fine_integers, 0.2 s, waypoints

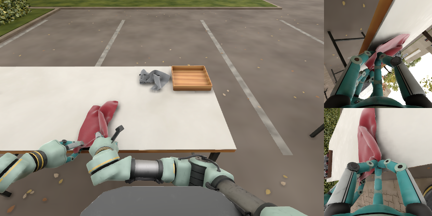R 445 240 863, 71 38 -59, -46 -38 -80, 2, tips 0 -9 144, 7 4 144, -8 6 145. L 433 341 854, 72 -26 -64, 51 83 23, 0, tips 0 4 148, 9 -8 149, -6 -4 148. Base. Head 0 45. Camera 106 4 1397, 71 0 -71, 0 -100 0
44507,24006,86255,-20271,10603,-6526,191,0,-916,14396,659,404,14361,-829,554,14463,43331,34125,85402,7295,21473,-183,0,0,425,14814,942,-809,14888,-606,-410,14787,0,0,0,17,7840

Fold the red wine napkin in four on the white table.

43245,24001,85364,-20272,10605,-6546,0,0,-33,13915,-458,-291,13628,559,-333,13546,41694,34233,84465,7286,21473,-157,1170,0,-1261,13828,-1202,714,13404,1326,716,13422,-13,-12,1,31,7838
